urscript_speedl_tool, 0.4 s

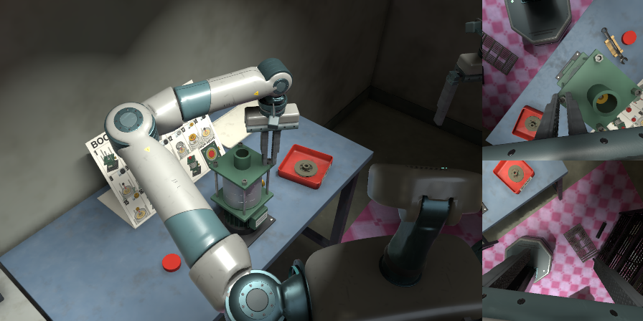R 548 669 854, 0 100 1, 99 0 14, 128. L 75 821 861, 0 100 0, -99 0 -12, 14. Base. Camera 1088, 0 69 72, 100 0 0

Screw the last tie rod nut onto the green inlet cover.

speedl(in_tool([0.000, 0.000, 0.000, 0.00, 0.00, 0.00]), a=5) # right
rq_move(0) # right
speedl(in_tool([0.001, 0.003, 0.000, 0.00, -0.01, 1.81]), a=5) # left
rq_move(255) # left
set_base([0.000, 0.000, 0.000])
